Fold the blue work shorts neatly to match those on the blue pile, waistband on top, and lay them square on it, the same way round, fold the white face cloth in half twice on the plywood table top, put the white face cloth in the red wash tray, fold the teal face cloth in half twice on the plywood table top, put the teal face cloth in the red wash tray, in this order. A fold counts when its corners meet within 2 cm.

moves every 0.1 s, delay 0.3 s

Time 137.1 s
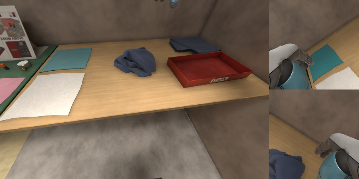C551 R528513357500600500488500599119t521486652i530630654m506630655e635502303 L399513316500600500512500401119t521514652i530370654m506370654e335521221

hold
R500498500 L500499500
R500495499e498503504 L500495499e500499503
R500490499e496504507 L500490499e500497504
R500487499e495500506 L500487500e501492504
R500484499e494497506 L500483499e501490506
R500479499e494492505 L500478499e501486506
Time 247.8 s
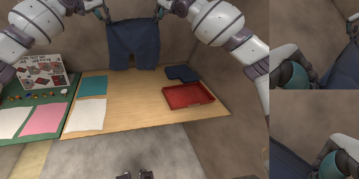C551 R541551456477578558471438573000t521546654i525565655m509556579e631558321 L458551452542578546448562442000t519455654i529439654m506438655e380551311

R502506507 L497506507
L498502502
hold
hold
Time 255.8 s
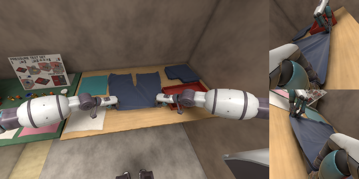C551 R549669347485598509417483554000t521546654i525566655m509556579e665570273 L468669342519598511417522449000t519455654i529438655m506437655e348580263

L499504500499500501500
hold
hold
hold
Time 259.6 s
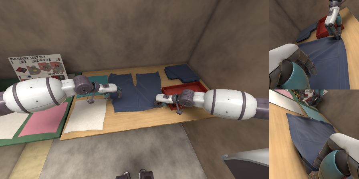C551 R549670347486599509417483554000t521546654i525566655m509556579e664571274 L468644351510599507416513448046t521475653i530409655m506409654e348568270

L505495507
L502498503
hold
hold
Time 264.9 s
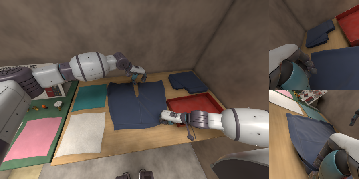C551 R553670313486599509417484553000t521546654i525566655m509556579e672563255 L515637384504600501412504453051t521478653i530406655m506406654e389570314

L543507526500502500500
L543510526501502501500
L543515526501502501500
L542519526500502501500
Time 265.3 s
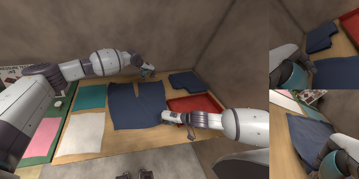C551 R553670314486599509417484553000t521546654i525566655m509556579e672563255 L534639396503600500410503456051t521478653i530406655m506406654e410572324

L541524525e560510506
L540527525501501501500e563511503
L537527524501502501500e564512498
L533526520501502501500e563511494
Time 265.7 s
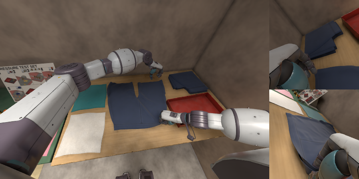C551 R553670314486599509417484553000t521546654i525566655m509556579e672563255 L552645407501600499409501459051t521478653i530406655m506406654e434576330

L525521516e554506493
L517515512
L508509506502500500500
hold
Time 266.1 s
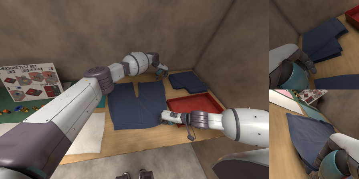C551 R553670313486599509417484553000t521546654i525566655m509556579e672563255 L567656415500600499408500461051t521478653i530406655m506406654e462580329

L498501501501500500500
L499500501
hold
L501501500
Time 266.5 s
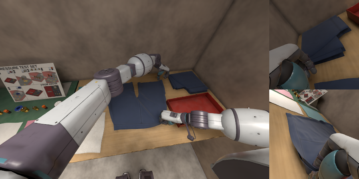C551 R553670314486599509417483553000t521546654i525566655m509556579e672563255 L571659418500600500408500461051t521478653i530406655m506406654e473581327

L502506500500501500500
L503511499500502499500
L504514499
L503513500501501499500
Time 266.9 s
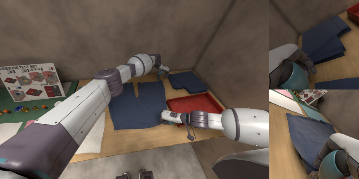C551 R553670314486599509417484553000t521546654i525566655m509556579e672563255 L571659418500600500408500462051t521478653i530406655m506406654e473581327

L503513499501501498500
L501514499501501498500
L500513500501501499500
L500512500
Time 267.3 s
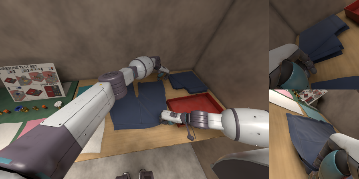C551 R553670313486599509417484553000t521546654i525566655m509556579e672563255 L573664418502600501407502464051t521478653i530406655m506406654e478584325

L501508500
L501503500
hold
hold
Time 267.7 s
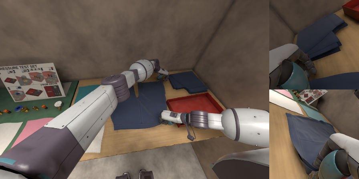C551 R553670313486599509417484553000t521546654i525566655m509556579e672563255 L573670418503600501406504465051t521478653i530406655m506406654e481587323

hold
L500502500
L500504500
L500505500
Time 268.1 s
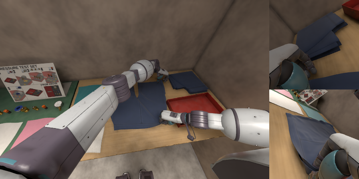C551 R553670314486599509417484553000t521546654i525566655m509556579e672563255 L573670418503600502406504465051t521478653i530406655m506406654e482587323

L499505500
L499505500
L499505500
L500500500
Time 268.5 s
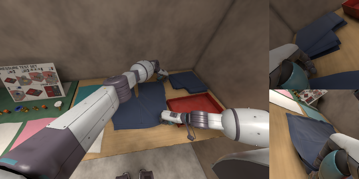C551 R553670313486599509417484553000t521546654i525566655m509556579e672563255 L573671418503600501406503465051t521478653i530406655m506406654e483587323

hold
hold
Lt500501500
hold
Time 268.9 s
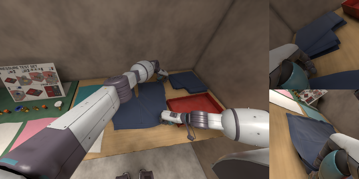C551 R553670314486599509417484553000t521546654i525566655m509556579e672563255 L573671418503600501406503465051t521478653i530406655m506406654e484587323

hold
Lt500496500i500504500m500503500
Lt500495500i500505500m500505500
Li500505500m500505500
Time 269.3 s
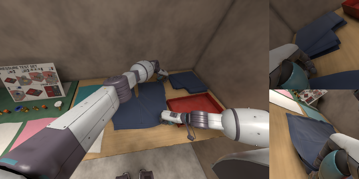C551 R553670314486599509417484553000t521546654i525566655m509556579e672563255 L573671418503600501406503465051t521478653i530406655m506406654e483588323

Lt500496500i500505500m500505500
Lt500496500i500505500m500505500
Lt500496500i500505500m500505500
L500501500t500496500i500506500m500505500
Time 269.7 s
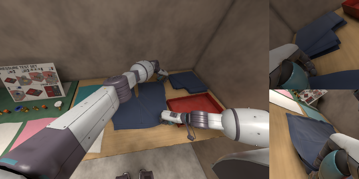C551 R553670314486599509417484553000t521546654i525566655m509556579e672563255 L573671418503600501406503465043t522474653i530411655m506411654e483588323

L500502500t500495500i500506500m500505500
Lt500495500i500506500m500505500
Lt500495500i500506500m500505500
L501503500t500494500i500506500m500505500
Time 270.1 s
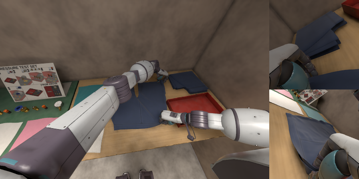C551 R553670314486599509417484553000t521546654i525566655m509556579e672563255 L573671418503600501406503465033t522471653i530418655m506417654e483588323

Lt499494500i500506500m500505500
Lt499493500i500506500m500505500
Lt500493500i500506500m500505500
Lt500492499i500506500m500505500
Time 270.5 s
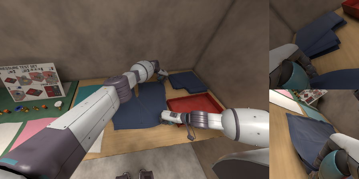C551 R553670314486599509417484553000t521546654i525566655m509556579e672563255 L573672418503600501406503465022t522467654i530426655m506424655e484588323

Lt500491499i500507500m500505500
L500502500t500492499i500507499m500505500
Lt499498500i500507499m500506500
L500502501m500506500
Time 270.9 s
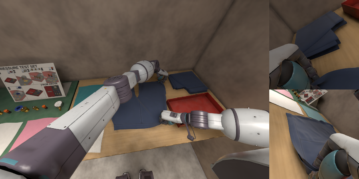C551 R553670314486599509417484553000t521546654i525566655m509556579e672563255 L573672418503600501406503465009t522461654i530433655m506430655e484587323

Lm500506499
L500503500t500490497i499506498m500502498
Lt501478493i499512495m500504497
Lt503467488i498519491m501507495
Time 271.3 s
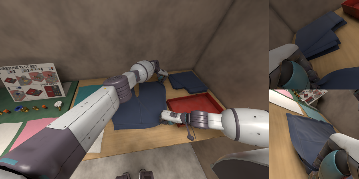C551 R553670314486599509417484553000t521546654i525566655m509556579e672563255 L573671418503600501406503465001t522459654i530438655m506436655e483588323

Lt503466487i498521490m501508496
hold
Lt503468487
hold
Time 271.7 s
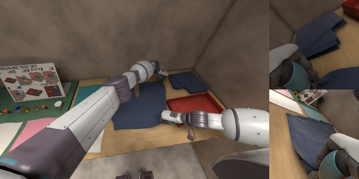C551 R553670314486599509417484553000t521546654i525566655m509556579e672563255 L573672418503600501406503465000t522456653i532439655m506438653e483588323

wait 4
L501503501
hold
L500503500
hold
hold
hold
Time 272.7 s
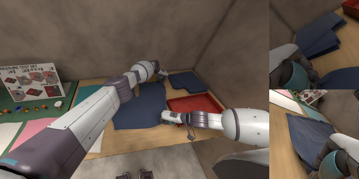C551 R553670314486599509417483553000t521546654i525566655m509556579e672563255 L573672418503600502406503465000t522456653i532438655m506439653e484588323

hold
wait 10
R499497500500499500500 L499497500500501500500
R498494500500498500500 L496490501
R496489500500496500500 L493481501
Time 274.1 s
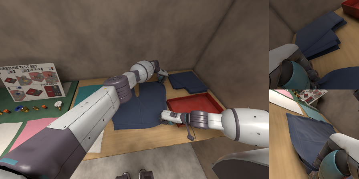C551 R553670314486599509417483553000t521546654i525566655m509556579e672563255 L573672418503600502406503465000t522456653i532438655m506439653e484588323

R494486500499495500500 L490475500
R493484500499495499500 L487471500499501499500
R492484499499494499500 L485470500
R491484499499493500500 L484470499499502500500e470487509
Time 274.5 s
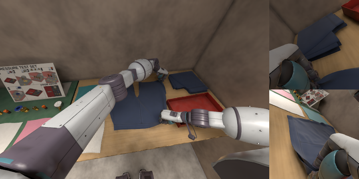C551 R552667313486599509415483550000t521546654i525566655m509556579e672562255 L571666418503600502406503466000t522455653i532438655m506439653e478587324

R489484499499493500500 L483470499
R488483499499492500500 L480472499499502501500
R487483499499492499500 L477472499499502501500
R485483499500492499500 L476473499499502501500
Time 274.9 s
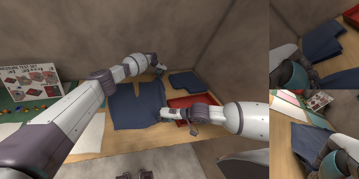C551 R548660313486599507411484542000t521546654i525566655m509556579e672560257 L564654417503600501405503468000t522455653i532438655m506439653e464583328

R484484499500493500500 L474474499499502501500
R485486499499493500500 L473476499e473487503
R484487499499492499500 L473478499499502501500e473487502
R483489499499492499500 L472480499e475490501
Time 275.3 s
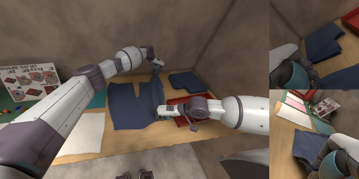C551 R542652313486599505406486532000t521546654i525566655m509556579e671561260 L555642417501600501405501470000t522455653i532438655m506439653e452578330

R483490499499493499500 L471485498499502500500e474494499
R482490499500494499500 L470484499499502500500
R481491499500494499500 L469485498499503500500
R480492499500493499500 L468485497
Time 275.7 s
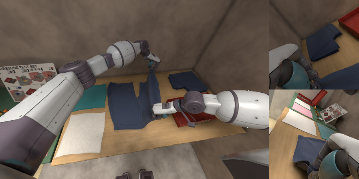C551 R535647313487599502403487522000t521546654i525566655m509556579e669564266 L543634416500600500404500472000t522455653i532438655m506439653e440573331

R479492499500493499500 L466486498500502500500
R479492499500494499500e487510524 L465487498500503500500e473494495
R479493499499494499500e485509525 L465489498e474494495
R478494499499494499500 L465490498499502500500e475495494
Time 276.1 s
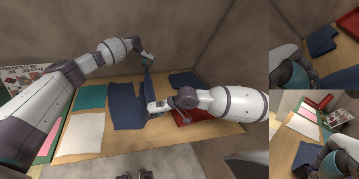C551 R527643312488599502401488512000t521546654i525566655m509556579e665568274 L530627415500600500403500475000t522455653i532438655m506439653e428572330

R478496498500493498500 L466493498499502500500e477498493
R479498499500494498500 L466495498499502500500e478499493
R479499499500495499500 L466498498499502500500e479500492
R479500499500496500500 L466501498500503500500e479501492
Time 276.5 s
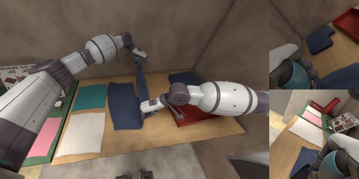C551 R518641312490599500401490503000t521546654i525566655m509556579e659573284 L515623414500600500402500478000t522455653i532438655m506439653e416570327

R480501499 L467503498
R480503499500499500500 L466506497500502501500
R479504499500499500500 L466508497499502501500
R479506498500498500500 L466511498499502500500
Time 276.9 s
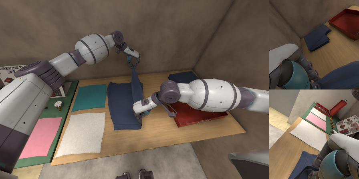C551 R509640311491600500400491496000t521546654i525566655m509556579e651578293 L501622413501600500402501482000t522455653i532438655m506439653e407569323

R479507499 L466513498500502500500e483505490
R479508499500499500500 L467514498500502500500e484504490
R479508498 L467514498500502500500e486504490
R480508498500499500500 L468516498500502500500e488507491
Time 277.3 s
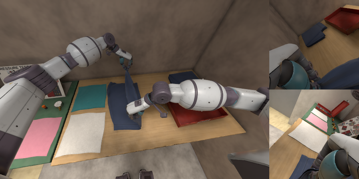C551 R500643311492600499401492494000t521546654i525566655m509556579e644584300 L486626412500600500401500484000t522455653i532438655m506439653e399572319

R481508499 L469516498500502500500e489507491
R482509499500499500500 L471517498500502500500e490507492
R483510499 L472517498500502501500e491506493
R483511499 L474520497e492508493
